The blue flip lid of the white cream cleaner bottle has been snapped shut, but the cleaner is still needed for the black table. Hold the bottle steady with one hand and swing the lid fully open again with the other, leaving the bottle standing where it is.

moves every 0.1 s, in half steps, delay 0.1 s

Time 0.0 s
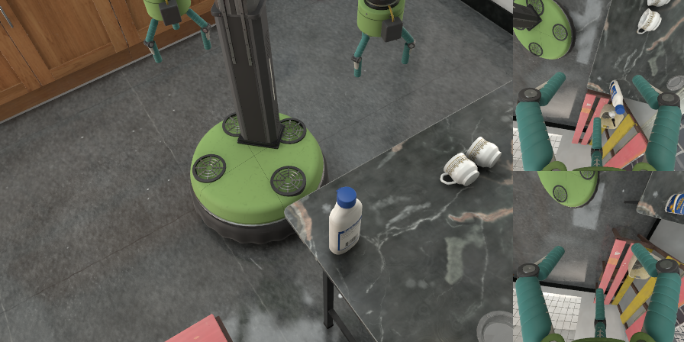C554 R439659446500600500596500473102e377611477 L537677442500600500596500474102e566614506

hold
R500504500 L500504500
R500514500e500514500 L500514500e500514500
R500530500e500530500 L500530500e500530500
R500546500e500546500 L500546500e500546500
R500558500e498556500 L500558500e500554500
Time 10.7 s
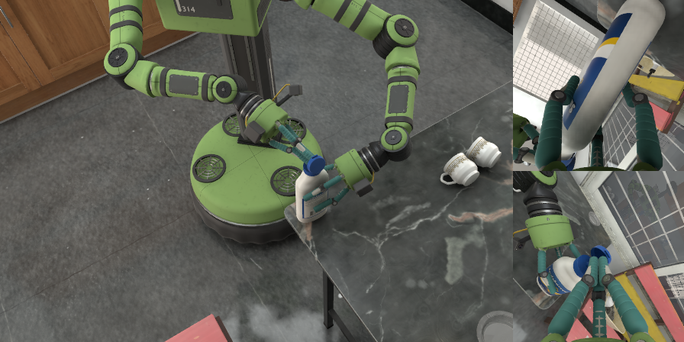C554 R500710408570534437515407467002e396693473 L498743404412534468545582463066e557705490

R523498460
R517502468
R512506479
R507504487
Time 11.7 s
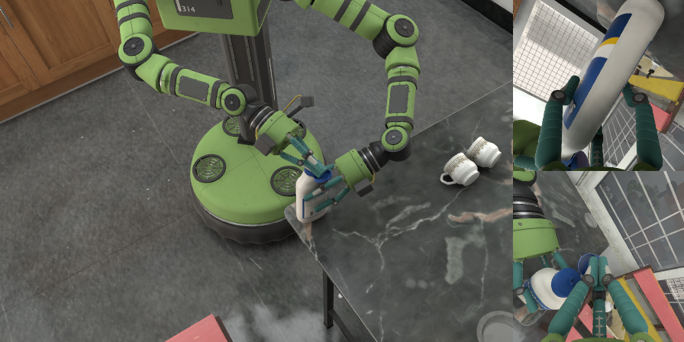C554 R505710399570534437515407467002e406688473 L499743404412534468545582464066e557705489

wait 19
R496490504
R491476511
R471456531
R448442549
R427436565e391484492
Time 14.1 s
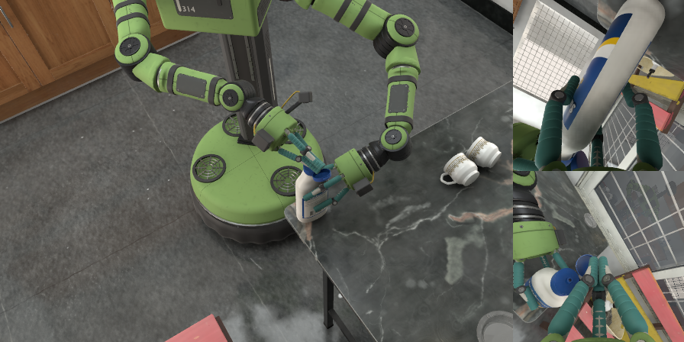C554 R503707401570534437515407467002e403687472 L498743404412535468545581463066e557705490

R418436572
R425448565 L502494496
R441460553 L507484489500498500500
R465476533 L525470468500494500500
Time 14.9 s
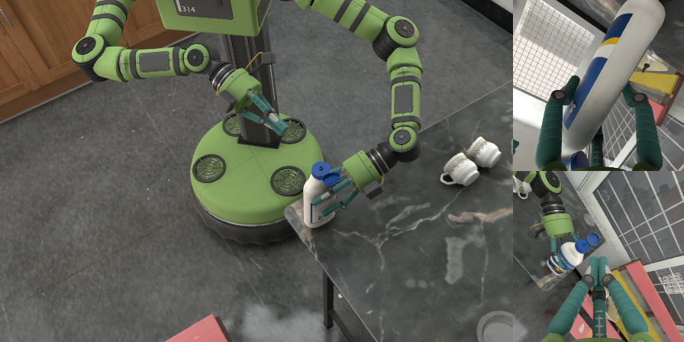C554 R486694416570534437515407467002e380684472 L504739397413534464547581465066e556704486

R498500500500500500540 L560518424500482500500
R498500502500500500540 L545524442
R498500502500500500540 L527524465500492500500
R500500502500500500540 L511516485
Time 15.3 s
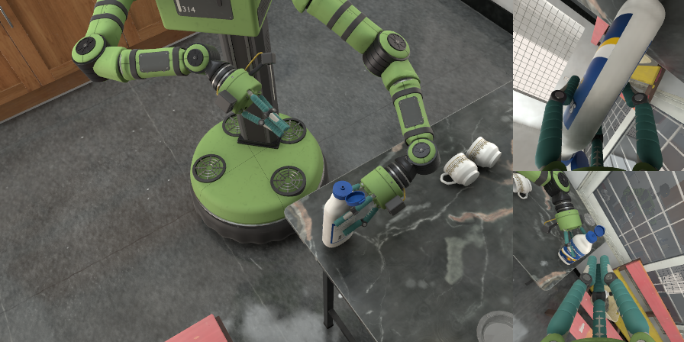C554 R486694416570534437515407467017e380684472 L514741384417534456549582470066e549707477

R500498502500500500540 L504510496
R500498504500500500540
R500498502500500500533 L500504500500500500536
hold
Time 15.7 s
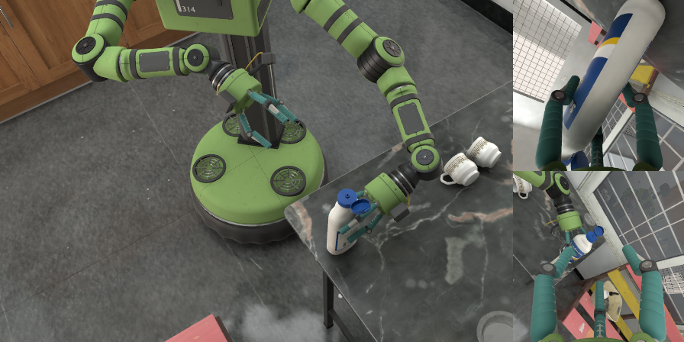C554 R486694416570534437515407466091e380684472 L515743382418534455550581470066e546708474

R500500500
hold
hold
hold
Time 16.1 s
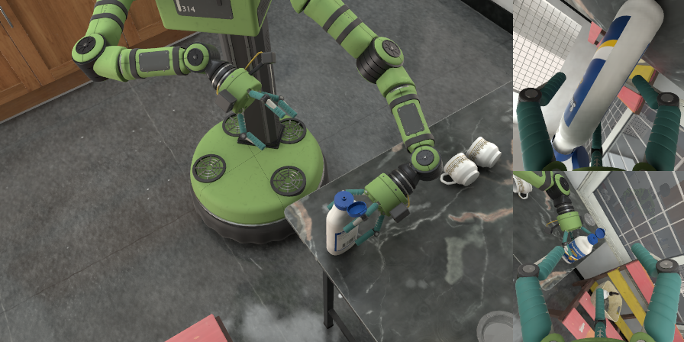C554 R486694416570534437515407466102e380684472 L515743382418534455550581470102e546708474

L500500502
L507498505
L519492512
L546482526
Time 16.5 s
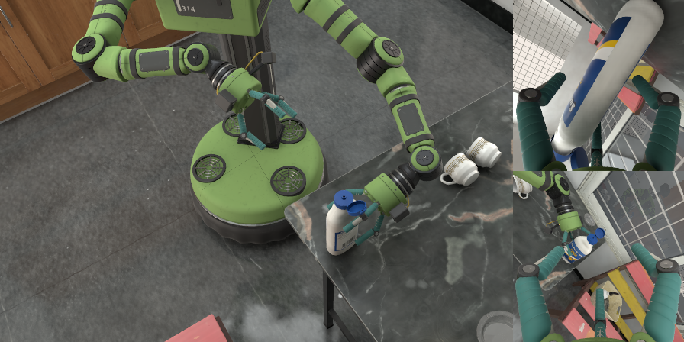C554 R486694416570534437515407466102e380684472 L516743383418534455550581470102e547708475

L574470540
L593460550
L597458556
L589462552e539460531
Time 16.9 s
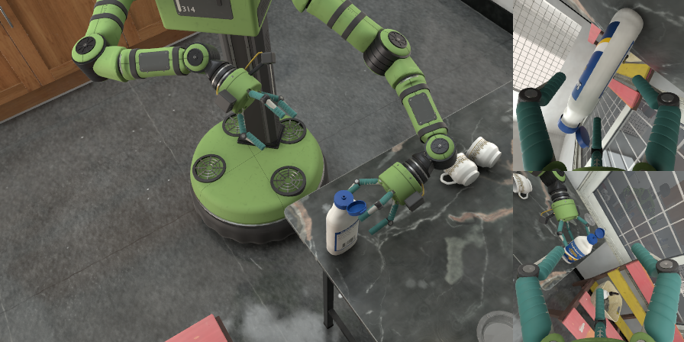C554 R486694416570534437515407466102e380684472 L528738389418534455550581471102e553703480

L576468543
L551478528
hold
hold
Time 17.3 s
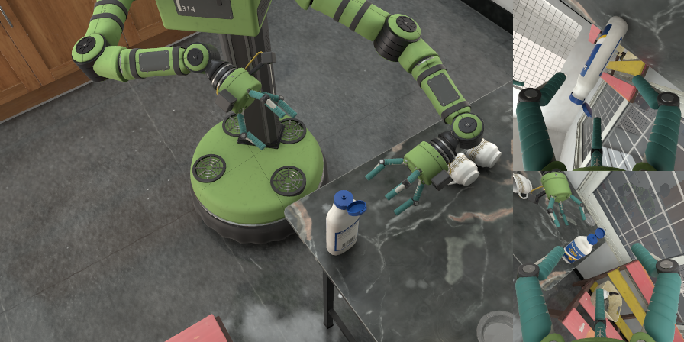C554 R486694416570534437515407466102e380684472 L539734395418534455550581471102e557699483

hold
L500500500
hold
hold
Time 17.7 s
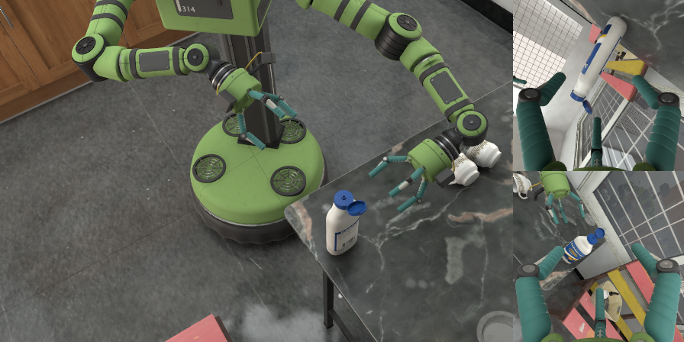C554 R486694416570534437515407466102e380684472 L540733396418534455550581470102e557699483

L500500500
hold
hold
hold
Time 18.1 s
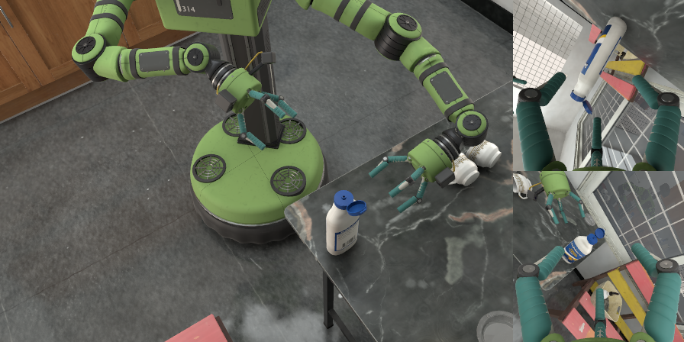C554 R486694416570534437515407466102e380684472 L540733396418534455550581470102e557699483

done
